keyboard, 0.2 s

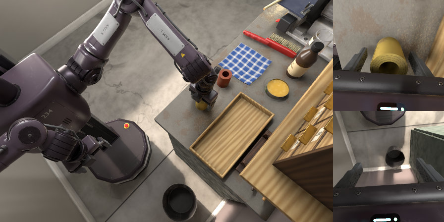R -332 642 102, 0 100 0, 70 0 71, 110. L 77 746 357, 0 100 0, 71 0 -70, 85. Camera 778, -10 91 39, 99 11 0

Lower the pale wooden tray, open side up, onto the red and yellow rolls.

-
